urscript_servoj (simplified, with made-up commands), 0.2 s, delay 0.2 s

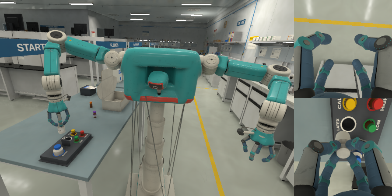R joints 25 110 -57 123 90 -53 -11, 269 -503 130, 0 1 -100, 79 61 1, 17, tips 0 -14 123, 15 0 123, 0 16 123, -15 0 123. L joints 42 81 -59 111 80 -73 80, 379 418 102, -1 0 -100, -77 -64 0, 54, tips 0 34 123, 34 0 123, 0 -34 123, -33 0 123. Torso joints 558. Base. Camera 898 -52 538, -93 -2 -36, -4 100 4
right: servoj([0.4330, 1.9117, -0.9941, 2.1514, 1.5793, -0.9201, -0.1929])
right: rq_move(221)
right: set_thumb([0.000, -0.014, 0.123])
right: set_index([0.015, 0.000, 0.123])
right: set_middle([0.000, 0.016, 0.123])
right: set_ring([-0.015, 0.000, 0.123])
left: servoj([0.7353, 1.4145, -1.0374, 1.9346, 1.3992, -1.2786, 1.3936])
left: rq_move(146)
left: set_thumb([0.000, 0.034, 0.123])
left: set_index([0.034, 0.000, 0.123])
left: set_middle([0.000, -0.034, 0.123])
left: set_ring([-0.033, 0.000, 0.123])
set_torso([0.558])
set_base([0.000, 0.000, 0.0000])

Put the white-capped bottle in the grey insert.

right: servoj([0.3972, 1.8534, -1.0165, 2.1773, 1.4672, -0.8920, -0.1001])
right: rq_move(251)
right: set_thumb([0.000, -0.002, 0.116])
right: set_index([-0.002, 0.000, 0.114])
right: set_middle([0.000, 0.000, 0.114])
right: set_ring([0.002, 0.000, 0.114])
left: servoj([0.7344, 1.4157, -1.0371, 1.9354, 1.3995, -1.2772, 1.3931])
left: rq_move(145)
left: set_ring([-0.034, 0.000, 0.123])
